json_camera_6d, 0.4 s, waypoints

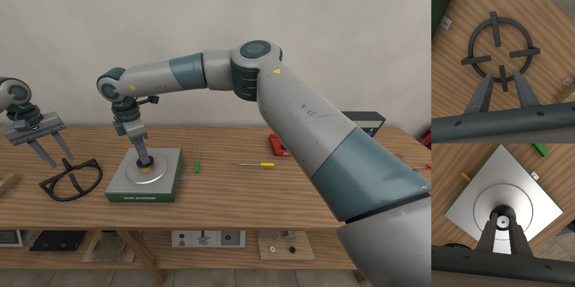R -248 49 614, -1 76 65, 57 54 -62, 23. L -549 59 632, 0 76 65, -71 45 -54, 42. Base. Head -15 40. Camera 544, 0 -76 -65
{"right": {"position": [-0.248, 0.049, 0.614], "rotation": [0.821, -0.369, 0.436, 0.571, 0.538, -0.620], "gripper": 0.023}, "left": {"position": [-0.549, 0.059, 0.632], "rotation": [0.703, 0.461, -0.542, -0.711, 0.453, -0.538], "gripper": 0.042}, "base": [0.000, 0.000, 0.000], "head": [-0.255, 0.702]}

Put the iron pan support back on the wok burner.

{"right": {"position": [-0.248, 0.049, 0.613], "rotation": [0.243, -0.627, 0.740, 0.970, 0.160, -0.183], "gripper": 0.038}, "left": {"position": [-0.549, 0.059, 0.632], "rotation": [0.703, 0.462, -0.541, -0.711, 0.452, -0.538], "gripper": 0.042}, "base": [0.000, 0.000, 0.000], "head": [-0.254, 0.701]}
